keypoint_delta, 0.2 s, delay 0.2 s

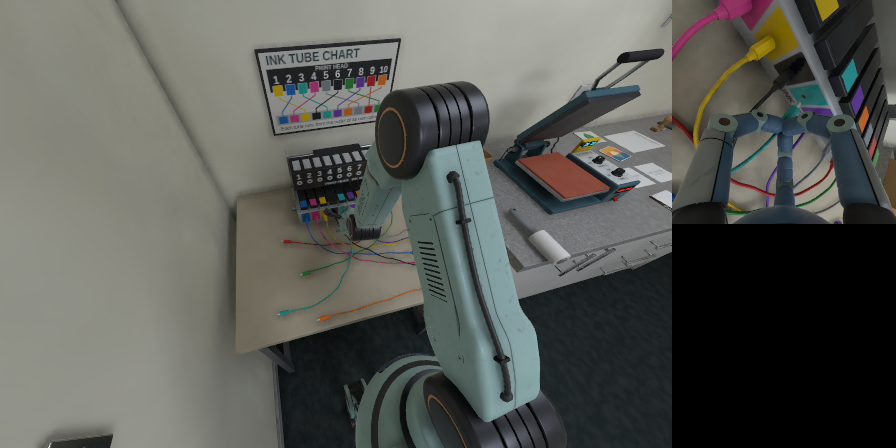R 41 662 545, -13 72 68, 79 -35 51, 1, tips 0 -9 133, 5 3 131, -8 6 134. Base. Head -14 52. Camera 1556, 0 78 62, 100 0 0

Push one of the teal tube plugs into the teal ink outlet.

R498500503504498501497502497t500509493i492495494m511492491 B500500500
